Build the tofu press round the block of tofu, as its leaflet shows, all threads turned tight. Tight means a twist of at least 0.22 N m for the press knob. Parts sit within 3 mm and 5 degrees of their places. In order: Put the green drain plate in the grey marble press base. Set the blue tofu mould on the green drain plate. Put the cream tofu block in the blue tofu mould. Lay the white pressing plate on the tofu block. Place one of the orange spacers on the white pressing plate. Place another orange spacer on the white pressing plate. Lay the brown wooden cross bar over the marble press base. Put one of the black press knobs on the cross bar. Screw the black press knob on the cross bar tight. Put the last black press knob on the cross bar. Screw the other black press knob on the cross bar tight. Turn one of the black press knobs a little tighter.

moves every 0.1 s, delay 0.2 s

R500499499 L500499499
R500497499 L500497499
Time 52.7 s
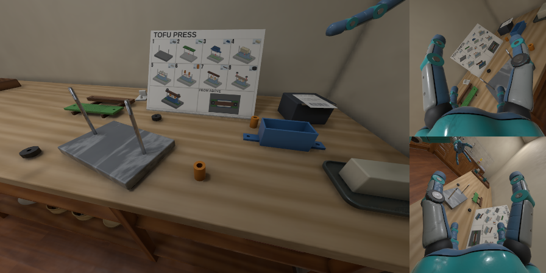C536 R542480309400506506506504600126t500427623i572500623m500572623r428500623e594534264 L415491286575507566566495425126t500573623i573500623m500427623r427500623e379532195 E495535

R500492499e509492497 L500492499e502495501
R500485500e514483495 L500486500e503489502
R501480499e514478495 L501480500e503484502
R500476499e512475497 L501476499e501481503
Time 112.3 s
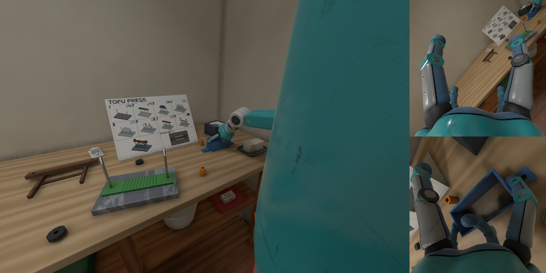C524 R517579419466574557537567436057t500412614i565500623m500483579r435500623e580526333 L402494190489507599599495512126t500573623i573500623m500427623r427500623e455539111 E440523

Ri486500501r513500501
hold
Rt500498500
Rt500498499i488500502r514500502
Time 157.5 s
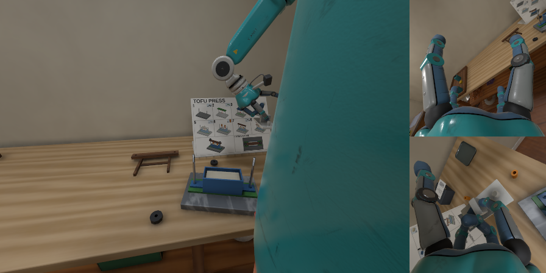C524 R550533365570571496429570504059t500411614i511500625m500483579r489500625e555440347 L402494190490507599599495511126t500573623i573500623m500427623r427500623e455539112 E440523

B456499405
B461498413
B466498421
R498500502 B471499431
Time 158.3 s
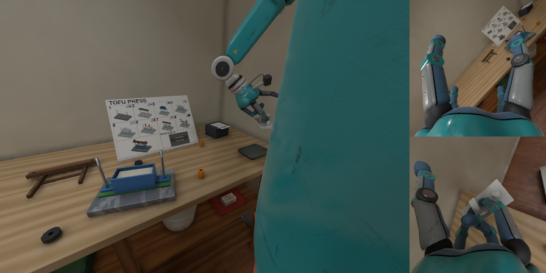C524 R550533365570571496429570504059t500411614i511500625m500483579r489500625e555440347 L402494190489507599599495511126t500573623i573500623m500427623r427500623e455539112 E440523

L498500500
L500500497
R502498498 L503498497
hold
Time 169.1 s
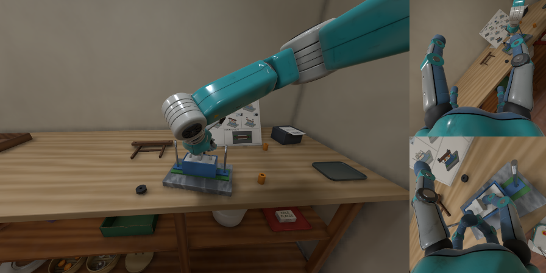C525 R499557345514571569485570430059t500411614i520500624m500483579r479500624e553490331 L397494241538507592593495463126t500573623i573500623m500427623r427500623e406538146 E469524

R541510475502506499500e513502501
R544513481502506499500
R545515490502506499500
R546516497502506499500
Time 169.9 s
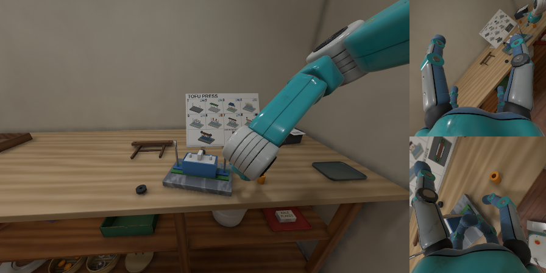C525 R536569336528566569476575438059t500411614i520500624m500483579r479500624e573493330 L397494241538507592593495463126t500573623i573500623m500427623r427500623e406538146 E469524

R527509519501502500500
R519505515501502500500
R510502508
hold
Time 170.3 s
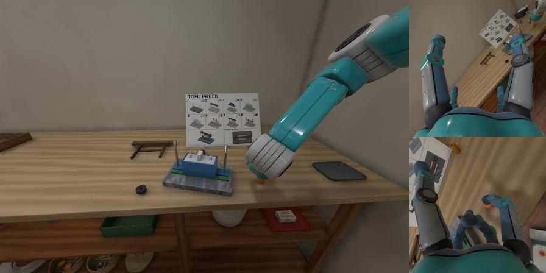C525 R549574344531565569473576441059t500411614i520500624m500483579r479500624e582491329 L397494241538507592593495463126t500573623i573500623m500427623r427500623e406538146 E469524

hold
hold
Rt500508505i507500499r495500499
Rt500499500
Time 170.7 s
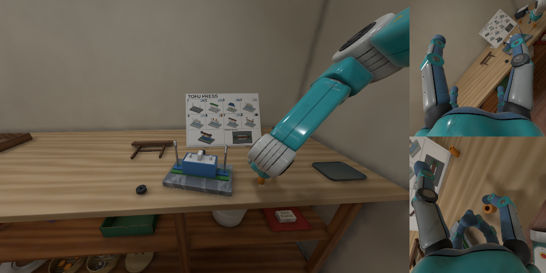C525 R549574345532565569473576441059t500411614i520500624m500483579r479500624e583491329 L397494241538507592593495463126t500573623i573500623m500427623r427500623e406538146 E469524

hold
Rt500497497r498500500
Rt500501500
Rt500501500
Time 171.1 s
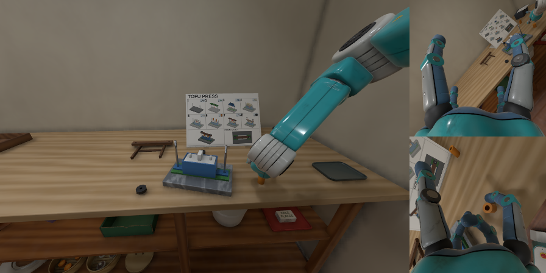C525 R549574345532565569473576441059t500411614i526500623m500483579r474500623e582491329 L397494241538507592593495463126t500573623i573500623m500427623r427500623e406538146 E469524

Rt500499500
hold
hold
R500507499t500498498
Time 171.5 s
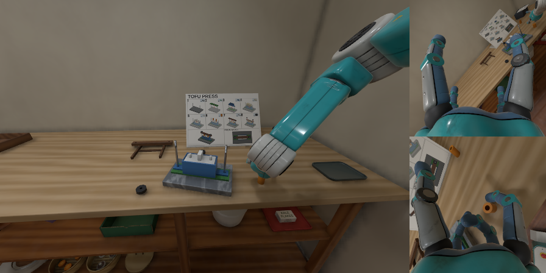C525 R549574345532565569473576441059t500410614i527500623m500483579r474500623e582491329 L397494241538507592593495463126t500573623i573500623m500427623r427500623e406538146 E469524

R500515499500499500500
R501518499t500498498
R501518499t500498499
R500516500
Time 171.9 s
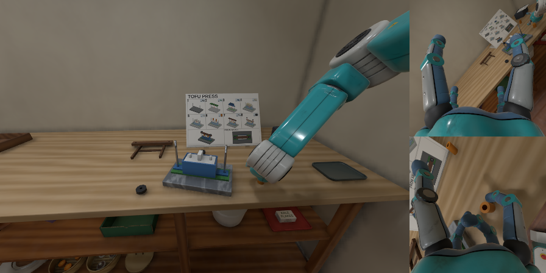C525 R549580345531565569474576440061t500408612i527500623m500483579r474500623e581495329 L397494241538507592593495463126t500573623i573500623m500427623r427500623e406538146 E469524

R500512499
R500506499t500501501
hold
hold
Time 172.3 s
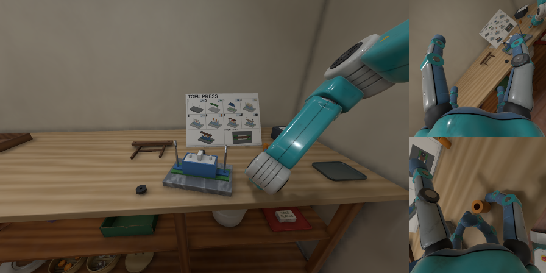C525 R549585345531565569474576441062t500407612i527500623m500483579r474500623e580499328 L397494241538507592593495463126t500573623i573500623m500427623r427500623e406538146 E469524

hold
Ri497500501r503500501
hold
hold
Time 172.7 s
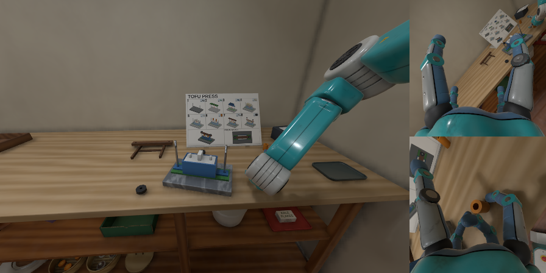C525 R549585345531565569474576440061t500408612i526500623m500483579r474500623e580499328 L397494241538507592593495463126t500573623i573500623m500427623r427500623e406538146 E469524

Ri497500501r503500501
hold
Ri497500501r503500501
hold
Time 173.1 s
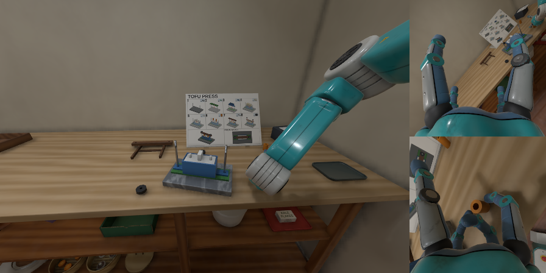C525 R549585345531565569474576440061t500408612i523500624m500483579r478500624e580499328 L397494241538507592593495463126t500573623i573500623m500427623r427500623e406538146 E469524

Ri497500500r503500500
Ri497500500r504500500
Ri497500500
Ri496500500r504500500
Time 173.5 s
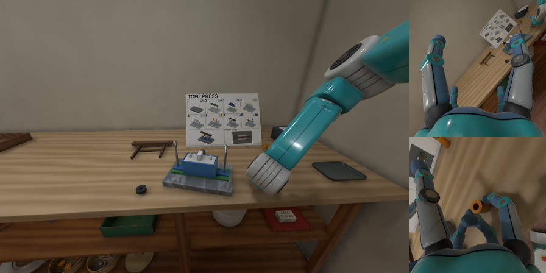C525 R549585345531565569474576440061t500408612i520500625m500483579r481500625e580499328 L397494241538507592593495463126t500573623i573500623m500427623r427500623e406538146 E469524

Ri496500500r505500499
R501498500t500499499i495500499r505500498
R501490500i494500498r506500498e499491503
R500482499e501486504
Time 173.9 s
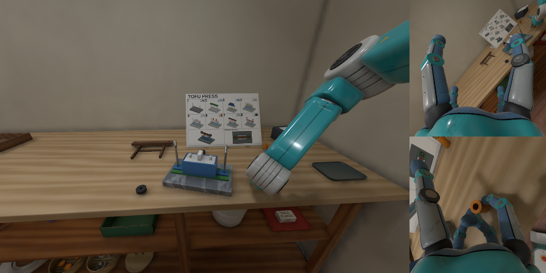C525 R549585345531565569474576440061t500408612i518500625m500483579r484500625e580499328 L397494241538507592593495463126t500573623i573500623m500427623r427500623e406538146 E469524

R500477499
R500476500
R500479500
R500485499
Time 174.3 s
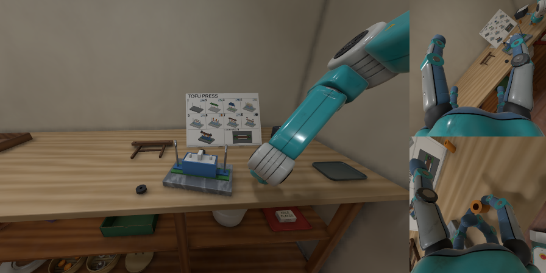C525 R549575345531565569474576440062t500407612i518500625m500483579r484500625e582492329 L397494241538507592593495463126t500573623i573500623m500427623r427500623e406538146 E469524

hold
R501497500
hold
hold
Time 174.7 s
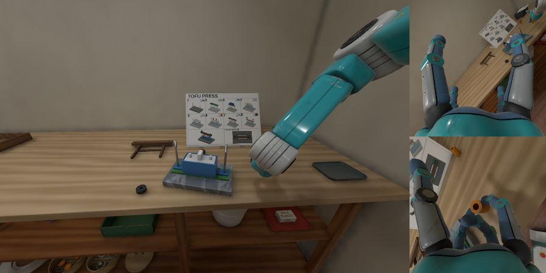C525 R549573345531565569474576440062t500407612i518500625m500483579r484500625e583489329 L397494241538507592593495463126t500573623i573500623m500427623r427500623e406538146 E469524

R497486500499496500500
R494473500497490500500
R487464501496484500500
R479460502495479500500e513462498 Le501500500
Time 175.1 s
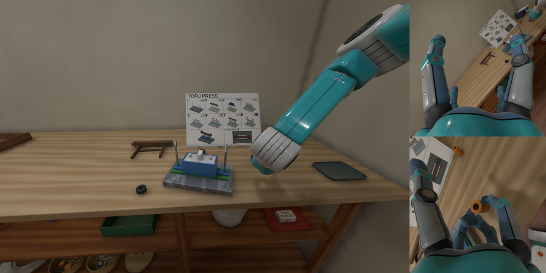C525 R548567345526567570478575437062t500407612i518500625m500483579r484500625e586485329 L397494241538507592593495463126t500573623i573500623m500427623r427500623e406538146 E469524

R473461503495475500500e511463496
R469465504496473500500e513468494
R467470504497473501500e511473494
R466475504499473501500e508478495
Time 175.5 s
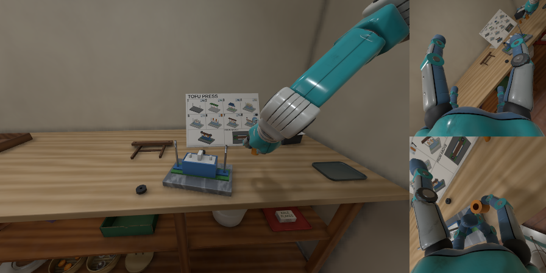C525 R536551346500572570503570428062t500407612i518500625m500483579r484500625e591469328 L397494241538507592593495463126t500573623i573500623m500427623r427500623e406538146 E469524

R463480504501472501500
R461486504501473501500
R463496505502476502500
R467506505503479502500e495514504
